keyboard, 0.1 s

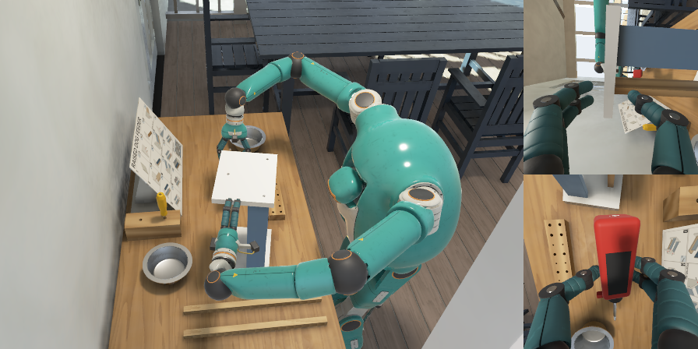R -66 1076 1223, -3 97 -25, -99 -6 -10, 35, tips 0 -21 142, 12 31 148, -12 31 147. L -44 915 824, 10 0 100, 0 100 0, 49, tips 0 33 145, 12 -33 147, -12 -32 147. Base. Camera 1283, 2 68 73, 100 -4 0

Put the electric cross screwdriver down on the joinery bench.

R> d1 f25 w9 i4 j1 x15 L> x1
